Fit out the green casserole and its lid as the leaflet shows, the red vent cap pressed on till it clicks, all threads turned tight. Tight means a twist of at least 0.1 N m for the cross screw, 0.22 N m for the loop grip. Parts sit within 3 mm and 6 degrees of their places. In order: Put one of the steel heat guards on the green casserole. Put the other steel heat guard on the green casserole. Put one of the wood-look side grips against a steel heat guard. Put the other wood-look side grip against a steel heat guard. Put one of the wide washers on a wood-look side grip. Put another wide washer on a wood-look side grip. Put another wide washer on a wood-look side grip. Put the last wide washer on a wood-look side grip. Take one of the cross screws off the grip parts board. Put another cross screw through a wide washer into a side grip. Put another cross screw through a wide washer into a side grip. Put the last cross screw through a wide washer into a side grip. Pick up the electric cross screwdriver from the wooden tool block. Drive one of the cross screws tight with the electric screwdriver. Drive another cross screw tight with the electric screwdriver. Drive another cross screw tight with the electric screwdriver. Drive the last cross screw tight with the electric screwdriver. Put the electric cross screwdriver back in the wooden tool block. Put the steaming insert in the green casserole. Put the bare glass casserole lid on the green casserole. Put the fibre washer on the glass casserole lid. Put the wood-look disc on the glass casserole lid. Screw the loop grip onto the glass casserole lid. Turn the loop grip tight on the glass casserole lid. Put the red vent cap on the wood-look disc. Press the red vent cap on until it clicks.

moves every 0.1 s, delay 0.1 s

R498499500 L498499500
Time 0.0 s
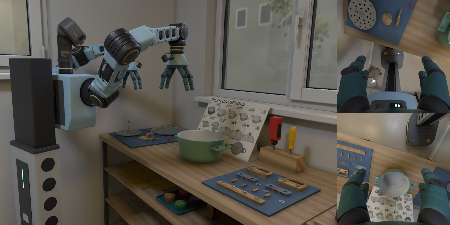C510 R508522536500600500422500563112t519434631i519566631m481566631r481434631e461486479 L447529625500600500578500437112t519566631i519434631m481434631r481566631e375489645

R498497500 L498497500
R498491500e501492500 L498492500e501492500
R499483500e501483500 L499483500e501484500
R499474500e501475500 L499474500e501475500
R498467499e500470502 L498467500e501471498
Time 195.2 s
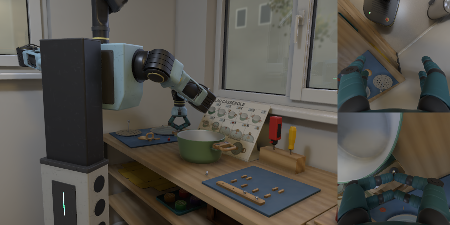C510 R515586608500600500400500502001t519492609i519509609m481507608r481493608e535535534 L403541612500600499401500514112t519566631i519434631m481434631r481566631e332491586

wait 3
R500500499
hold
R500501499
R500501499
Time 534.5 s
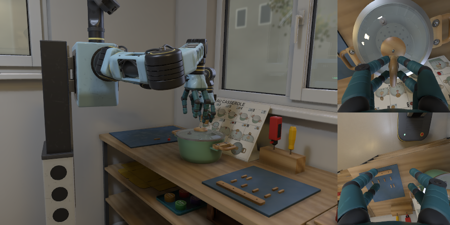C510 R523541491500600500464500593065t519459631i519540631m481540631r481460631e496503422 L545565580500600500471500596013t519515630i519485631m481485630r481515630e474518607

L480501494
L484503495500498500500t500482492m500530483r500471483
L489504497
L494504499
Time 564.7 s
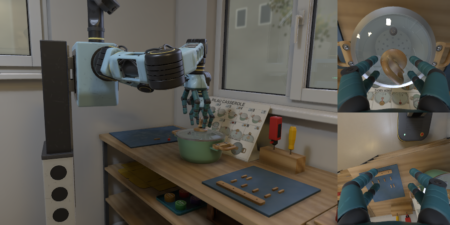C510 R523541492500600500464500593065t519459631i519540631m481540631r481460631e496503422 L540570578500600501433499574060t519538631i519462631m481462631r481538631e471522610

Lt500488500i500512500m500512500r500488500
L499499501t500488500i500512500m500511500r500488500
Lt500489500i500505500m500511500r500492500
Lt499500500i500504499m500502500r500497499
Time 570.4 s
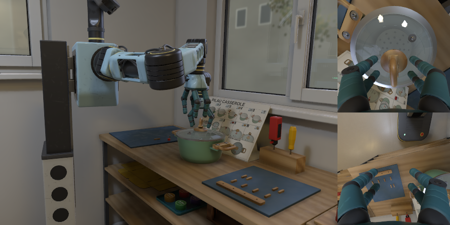C510 R523541492500600500464500593065t519459631i519540631m481540631r481460631e496503422 L540570578500600501405500530065t519540631i519459632m481460631r481540631e473510614

L498499500500453500500
L499499501500434500500
L499499500500426500500
L498499500500423499500
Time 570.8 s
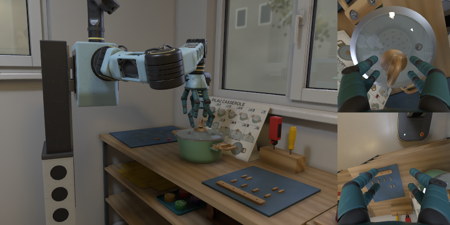C510 R523541492500600500464500593065t519459631i519540631m481540631r481460631e496503422 L540570578499600500404500471065t519540631i519459632m481460631r481540631e472511614

L498499500500422499500
L498499501500422499500
L499499501500422500500
L499499501500422500500
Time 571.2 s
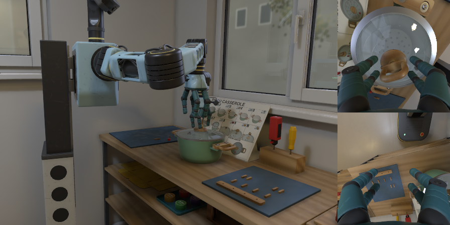C510 R523541492500600500464500593065t519459631i519540631m481540631r481460631e496503422 L540570578500600500460500408065t519540631i519459632m481460631r481540631e472512614

L498500500500422500500
L498500500500422500500
L498500501500422499500
L498499501500422499500
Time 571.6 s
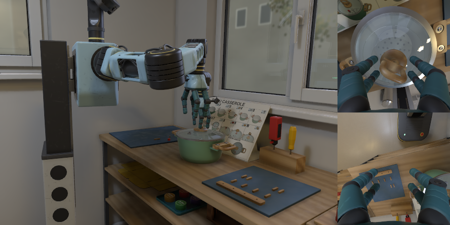C510 R523541492500600500464500593065t519459631i519540631m481540631r481460631e496503422 L540570578500600500544500410065t519540631i519459632m481460631r481540631e472514614

L498499501500422500500e500508497
L499499500500421500500
L499500500500421500500
L498500500500422500500
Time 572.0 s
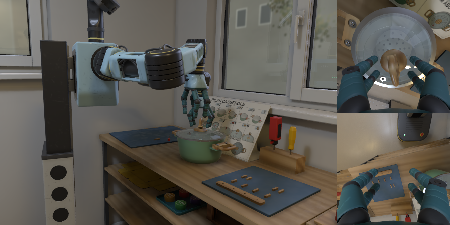C510 R523541492500600500464500593065t519459631i519540631m481540631r481460631e496503422 L540570578500600500597500476065t519540631i519459632m481460631r481540631e472516613

L498500501500422500500
L498499501500422500500
L499500501500422500500
L499500500500422500500
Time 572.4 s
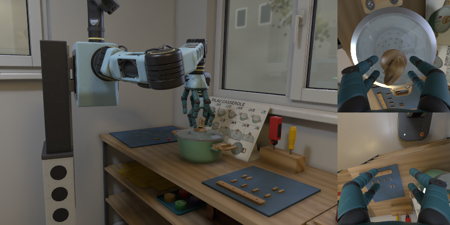C510 R523541492500600500464500593065t519459631i519540631m481540631r481460631e496503422 L540570578500600500581500558065t519540631i519459632m481460631r481540631e471518613

L499499501500422500500
L498499500500422500500
L498499501500422500500
L498500500500422500500e500510493
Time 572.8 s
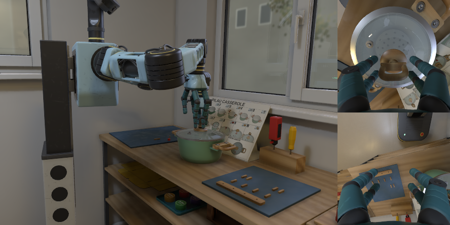C510 R523541492500600500464500593065t519459631i519540631m481540631r481460631e496503422 L540570578500600500508500600065t519540631i519459632m481460631r481540631e471520612

L499499501500424500500
L498500500499434500500
L498500501500447500500
L498500501500467500500
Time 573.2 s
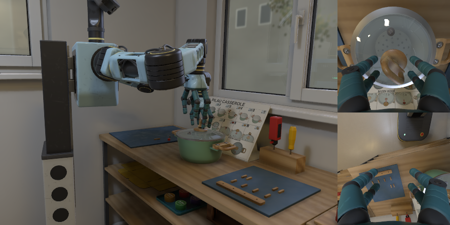C510 R523541492500600500464500593065t519459631i519540631m481540631r481460631e496503422 L540570578500600500437500578065t519540631i519459632m481460631r481540631e471522610

L498499501500483500500
L499499500
L499499500
hold
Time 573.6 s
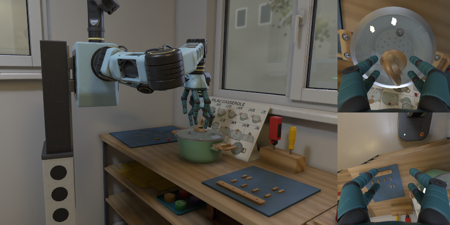C510 R523541492500600500464500593065t519459631i519540631m481540631r481460631e496503422 L540570578500600500426500567065t519540631i519459632m481460631r481540631e471523610

hold
Lt500495500i500504499m500505499r500495500
hold
Lt500495501i500504500m500505500r500495501
Lt500495500i500505500m500505500r500495500
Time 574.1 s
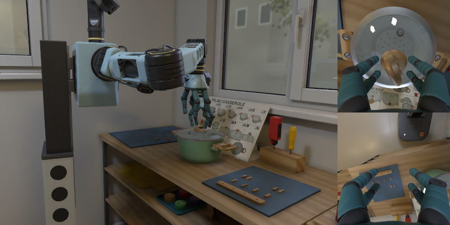C510 R523541492500600500464500593065t519459631i519540631m481540631r481460631e496503422 L540570578500600500426500567057t519536631i519463631m481464631r481536631e471523610

Lt500495500i500505500m500505500r500495500
Lt500495500i500505500m500505500r500495500
Lt500495500i500505500m500505500r500495500
Lt500495500i500505500m500505500r500495500
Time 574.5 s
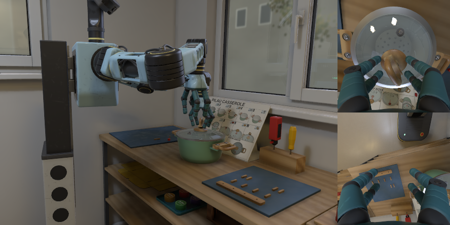C510 R523541492500600500464500593065t519459631i519540631m481540631r481460631e496503422 L540570578500600500426500567047t519530631i519468631m481469631r481531631e471523610

Lt500495500i500505500m500505500r500495500
Lt500495500i500505500m500505500r500495500
Lt500495500i500505500m500505500r500499500
Lt500495500i500500499m500505500r500501500
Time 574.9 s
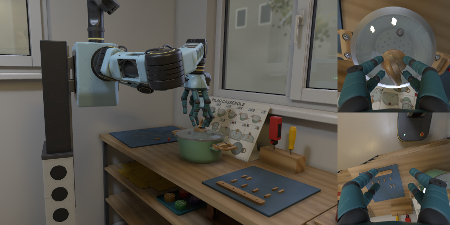C510 R523541492500600500464500593065t519459631i519540631m481540631r481460631e496503422 L540570578500600500426500567037t519524631i519472631m481474631r481528631e471523610

Lt500495500i500499500m500505500r500501500
Lt500495500i500499500m500505500
Lt500495500m500504500
Lt500495500m500504500
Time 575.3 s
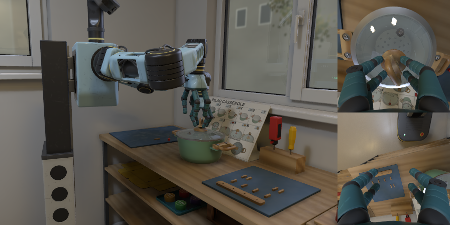C510 R523541492500600500464500593065t519459631i519540631m481540631r481460631e496503422 L540570578500600500426500567032t519518631i519471631m481480631r481529631e471523610

Lt500495500m500504500
Lt500495500m500504500
Lt500495500m500504500
Lt500496500m500504500
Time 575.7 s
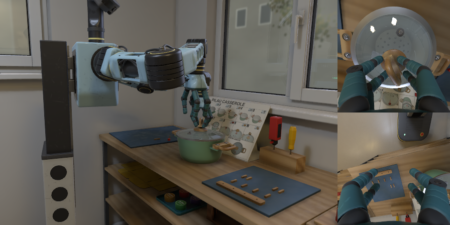C510 R523541492500600500464500593065t519459631i519540631m481540631r481460631e496503422 L540570578500600500426500567026t519512631i519471631m481484631r481529631e471523610

Lm500504500
Lm500504500
Lt500496499i500507499m500505499r500493499
Lt500487493i500522493m500518491r500478493
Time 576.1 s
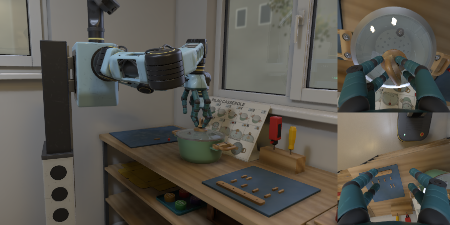C510 R523541492500600500464500593065t519459631i519540631m481540631r481460631e496503422 L540570578500600500426500567023t519510631i519471631m481488631r481528631e471523610

Lt499500500i500502500m500502500r500498500
Lt500492497i500513497m500512495r500487497
Lt500483491i500526490m500524486r500475490
Lt500479488i500531487m500529482r500469487
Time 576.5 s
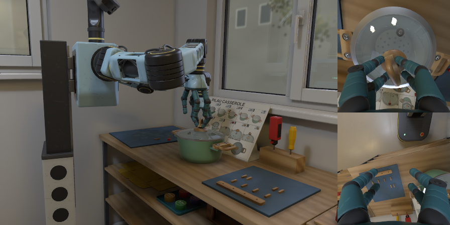C510 R523541492500600500464500593065t519459631i519540631m481540631r481460631e496503422 L540570578500600500426500567017t519508631i519475631m481490630r481524631e471523610

Lt500483491i500525491m500524486r500476491
Li500523492r500478492
Lt499484492
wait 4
L498498500
hold
hold
hold
L498501501500502500500
L498504501500504500500
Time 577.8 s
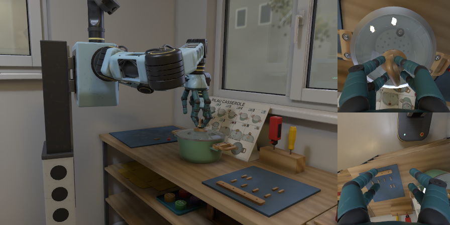C510 R523541492500600500464500593065t519459631i519540631m481540631r481460631e496503422 L540570578500600500426500567016t519508630i519476630m481490630r481523630e471523610

L498507501500508500500
L498509501500512500500t500483491i500525491m500526485r500476491
L498510501500519500500t500481489i500529488m500529481r500473488
L498509501500526500500t500479488i500532486m500532479r500470486
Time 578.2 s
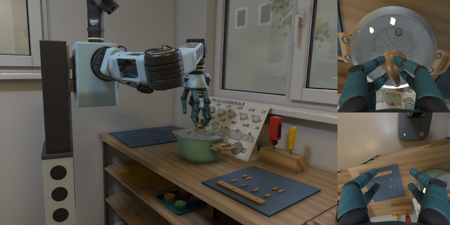C510 R523541491500600500464500593065t519459631i519540631m481540631r481460631e496503422 L540571578500600500433500574016t519508630i519476630m481491630r481523630e471523610

L498508501500535500500t499478487i500535483m500532478r500467483
L498507501500542501500
L498507501500547501500r500467484
L498508501500548501500
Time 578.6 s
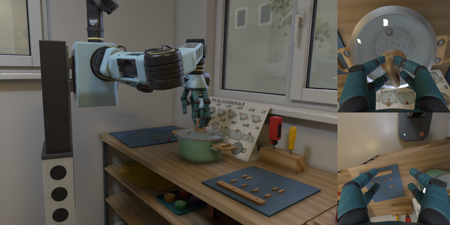C510 R523541492500600500464500593065t519459631i519540631m481540631r481460631e496503423 L540571578501600500465500594015t519508630i519476630m481490630r481522630e471521611

L498508501500549501500
L498507501500549501500
L498507500500549501500
L498507500500549501500
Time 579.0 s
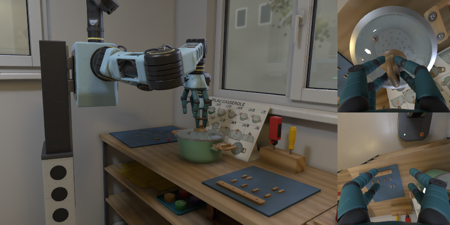C510 R523541491500600500464500593065t519459631i519540631m481540631r481460631e496503423 L540571578500600500518500598015t519508630i519476630m481491630r481522630e471520612

L498507500500549500500
L497508501500550500500
L497508501500550500500
L497507501500550501500
